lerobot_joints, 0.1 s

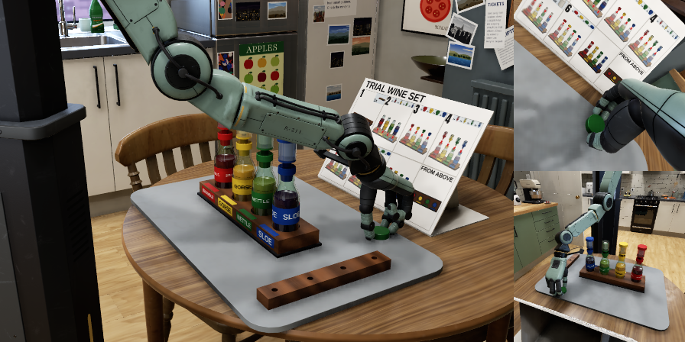R joints 66 24 49 24 -41 -40, 392 -531 31, 0 0 -100, 76 -65 0, 38, tips 19 25 149, 31 82 150, 8 82 150, -13 48 80. Torso joints 793. Base. Camera -754 -533 576, 91 22 -35, 23 -97 0
{"j1.pos": 66.2, "j2.pos": 23.6, "j3.pos": 48.7, "j4.pos": 23.6, "j5.pos": -40.6, "j6.pos": -39.5, "grip.pos": 33, "thumb_x.pos": 19.1, "thumb_y.pos": 24.8, "thumb_z.pos": 149.0, "index_x.pos": 30.9, "index_y.pos": 81.9, "index_z.pos": 150.0, "middle_x.pos": 7.9, "middle_y.pos": 82.4, "middle_z.pos": 150.1, "ring_x.pos": -13.4, "ring_y.pos": 48.5, "ring_z.pos": 79.7, "t1.pos": 793.1, "forward.pos": 0.0, "left.pos": 0.0, "turn_left.pos": 0.0}

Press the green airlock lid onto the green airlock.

{"j1.pos": 66.2, "j2.pos": 23.6, "j3.pos": 48.4, "j4.pos": 23.9, "j5.pos": -40.3, "j6.pos": -39.9, "grip.pos": 17, "thumb_x.pos": 22.1, "thumb_y.pos": 56.9, "thumb_z.pos": 139.5, "index_x.pos": 29.4, "index_y.pos": 69.5, "index_z.pos": 146.4, "middle_x.pos": 7.4, "middle_y.pos": 67.2, "middle_z.pos": 144.5, "ring_x.pos": -13.4, "ring_y.pos": 48.5, "ring_z.pos": 76.2, "t1.pos": 793.0, "forward.pos": 0.2, "left.pos": 0.0, "turn_left.pos": 0.0}
